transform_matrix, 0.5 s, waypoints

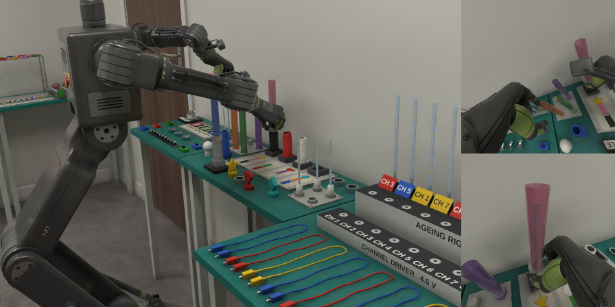R 596 114 861, 27 50 -82, 88 -47 0, 17, tips 12 24 124, 15 69 126, 6 45 63, -10 43 56, -22 41 51. L 473 240 985, 0 0 -100, -92 -39 1, 20, tips 15 -22 124, 15 -72 125, 6 -43 74, -10 -40 66, -21 -39 59. Base. Camera -184 -1518 1352, 34 89 -31, 93 -37 -6
right matrix: 0.387 0.881 0.272 0.596 0.725 -0.473 0.501 0.114 0.570 0.003 -0.821 0.861; gripper: 0.017; thumb: 0.012 0.024 0.124; index: 0.015 0.069 0.126; middle: 0.006 0.045 0.063; ring: -0.010 0.043 0.056; little: -0.022 0.041 0.051
left matrix: 0.388 -0.922 -0.004 0.473 -0.922 -0.388 -0.004 0.240 0.003 0.005 -1.000 0.985; gripper: 0.020; thumb: 0.015 -0.022 0.124; index: 0.015 -0.072 0.125; middle: 0.006 -0.043 0.074; ring: -0.010 -0.040 0.066; little: -0.021 -0.039 0.059
base: 0.000 0.000 0.000

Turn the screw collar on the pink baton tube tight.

right matrix: 0.389 0.879 0.275 0.597 0.724 -0.476 0.499 0.113 0.570 0.005 -0.822 0.861; gripper: 0.019; thumb: 0.013 0.022 0.124; index: 0.015 0.071 0.126; middle: 0.006 0.045 0.062; little: -0.021 0.040 0.052
left matrix: 0.388 -0.922 -0.003 0.473 -0.922 -0.388 -0.003 0.240 0.001 0.004 -1.000 0.985; gripper: 0.021; thumb: 0.015 -0.023 0.124; index: 0.015 -0.071 0.125; middle: 0.006 -0.044 0.074
